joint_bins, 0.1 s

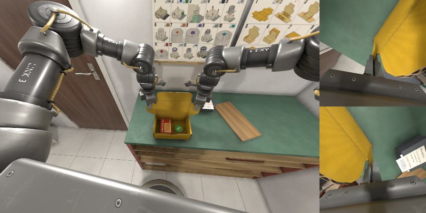R joints 110 11 -120 93 -64 18 -85, 561 -118 160, 0 0 -100, 97 -24 0, 2. L joints 111 17 -119 105 -64 14 -65, 524 146 160, 0 0 -100, -87 -49 0, 2. Torso joints 793. Base. Camera 142 15 626, 64 12 -76, 19 -98 0

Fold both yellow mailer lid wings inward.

125 127 134 126 123 126 160 0 125 127 133 126 124 127 160 0 128 128 128 128
